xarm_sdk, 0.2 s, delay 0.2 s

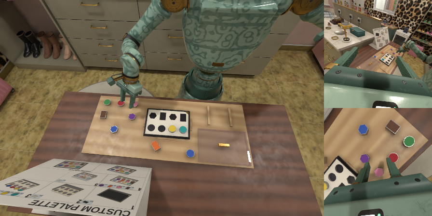R 404 -432 865, 34 -23 -91, -58 -82 -1, 47. L 401 207 1197, 54 -81 -22, -83 -55 -2, 110. Base. Camera 782 -223 1484, -50 -6 -86, -9 100 -2
right.set_servo_cartesian([404.4, -432.0, 865.2, -179.4, -24.2, -35.5])
right.set_gripper_position(365)
left.set_servo_cartesian([401.5, 207.4, 1197.1, -174.9, -77.5, -61.4])
left.set_gripper_position(850)
base.move(0.0, 0.0, 0.0)

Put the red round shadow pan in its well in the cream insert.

right.set_servo_cartesian([382.2, -481.1, 864.0, -180.1, -24.1, -41.4])
left.set_servo_cartesian([401.5, 207.3, 1196.8, -175.0, -77.5, -61.3])
base.move(0.0, -0.1, 0.0)
